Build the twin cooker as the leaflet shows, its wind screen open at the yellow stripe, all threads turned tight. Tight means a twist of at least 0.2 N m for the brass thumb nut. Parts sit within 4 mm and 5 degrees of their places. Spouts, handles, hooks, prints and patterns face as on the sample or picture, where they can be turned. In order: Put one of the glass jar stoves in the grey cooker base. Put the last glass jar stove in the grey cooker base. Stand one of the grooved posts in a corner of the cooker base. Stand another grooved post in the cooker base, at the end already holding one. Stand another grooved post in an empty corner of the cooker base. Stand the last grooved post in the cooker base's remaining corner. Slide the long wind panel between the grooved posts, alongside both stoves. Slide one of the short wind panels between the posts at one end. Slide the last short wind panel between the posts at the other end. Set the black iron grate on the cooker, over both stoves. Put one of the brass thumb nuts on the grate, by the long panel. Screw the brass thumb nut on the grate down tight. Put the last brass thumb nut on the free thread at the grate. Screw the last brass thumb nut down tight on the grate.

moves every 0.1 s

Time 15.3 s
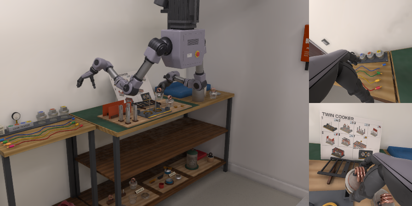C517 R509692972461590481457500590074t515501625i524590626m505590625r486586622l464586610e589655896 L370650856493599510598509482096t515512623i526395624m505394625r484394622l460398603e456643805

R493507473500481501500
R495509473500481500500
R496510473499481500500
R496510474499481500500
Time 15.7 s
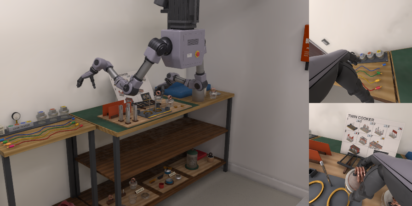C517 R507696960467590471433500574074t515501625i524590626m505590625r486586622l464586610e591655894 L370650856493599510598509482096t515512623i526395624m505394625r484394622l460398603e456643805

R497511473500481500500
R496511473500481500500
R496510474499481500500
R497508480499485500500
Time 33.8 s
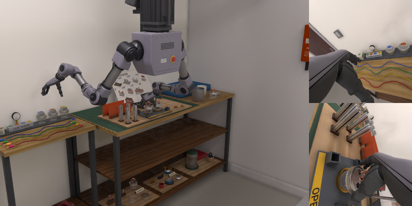C517 R485708923496591541400500491095t515493625i526606624m505601625r484600622l462596606e558650844 L324650796493599510598509482096t515512623i526395624m505394625r484394622l460398603e410643746

R500473500
R500469500i500498501
R500470500
R500477500i500498501
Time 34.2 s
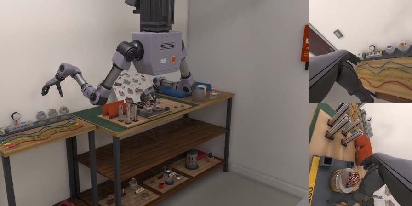C517 R485696923496591541400500491094t515493625i526604625m505601625r484600622l462596606e563647847 L324650796493599510598509482096t515512623i526395624m505394625r484394622l460398603e410643745

R500486500i500497501
R500493500i500497500
hold
hold
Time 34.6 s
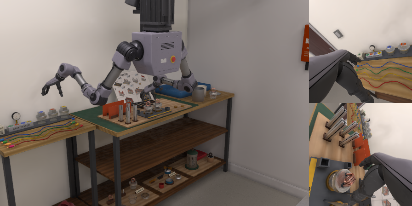C517 R485692923496591541400500491092t515493625i525600626m505601625r484600622l462596606e565646848 L324650796493599510598509482096t515512623i526395624m505394625r484394622l460398603e410643745

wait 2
Ri500501500r500499500
Rt500498499i500503500m500501500r502481499l501494502
Rt500496499i500504500m500504500r504451483l507468502
Rt500495499i500504499m500505500r504445458l511445481
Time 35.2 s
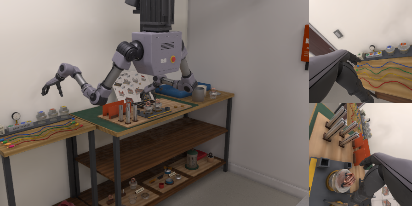C517 R485692923496591541400500491096t515491624i526604625m505602625r487574619l464583610e565646848 L324650796493599510598509482096t515512623i526395624m505394625r484394622l460398603e410643746

Rm500504500r502467451l509453455
Rr500489468l503479455
hold
Rr500500494l500501492
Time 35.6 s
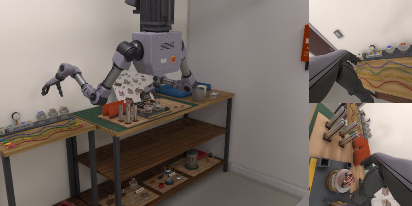C517 R485692923496591541400500491096t515488623i526606624m505606625r489539570l473537563e565646848 L324650796493599510598509482096t515512623i526395624m505394625r484394622l460398603e410643746

Rt500506502i500498501m500499500l500500497
R498499498500499500500t500510501i499495501m500495500
R495498496500497500500t500512501i499492501m500492500
R490496492500495500500t500511500i499491500m500490500
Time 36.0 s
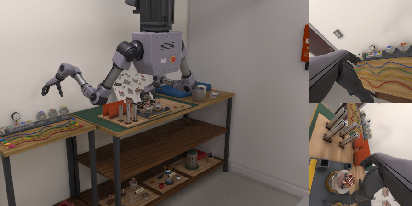C517 R484692922495591541401500490087t515498625i525600626m505601625r489540566l473537560e564647848 L324650796493599510598509482096t515512623i526395624m505394625r484394622l460398603e410643746

R485493489500492500500t500510500i499491500m500490500
R479491484500489500500t500510500i499491500m500489500
R475489481500487500500t500511500i499490500m500489500
R473490479500486500500t500511500i499489500m500489500
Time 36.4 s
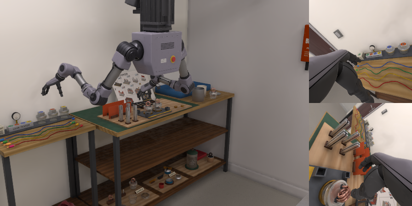C517 R476689916490591540403500475061t515511625i524587626m505587625r489540566l473537560e558649846 L324650796493599510598509482096t515512623i526395624m505394625r484394622l460398603e410643746

R472489478500486500500t500503500i499489500m500490500
R472490477500485500500t500502500i500495500m500495500
R472493477499485500500t500502500i500495500m500495500
R471496478499485500500t500503500m500496500
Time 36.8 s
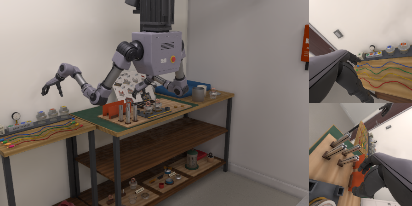C517 R463685906481591537411500455046t515516625i523577626m505578625r489540566l473537560e545653843 L324650796493599510598509482096t515512623i526395624m505394625r484394622l460398603e410643746

R470498477500485500500m500498500
R471500478500486500500t501509498i500494499m500495499r500500498l500501498
R473501479500486500500t500501500i500499500m500499500r500499500l500501500
R476503482500488500500i500501500l500500501
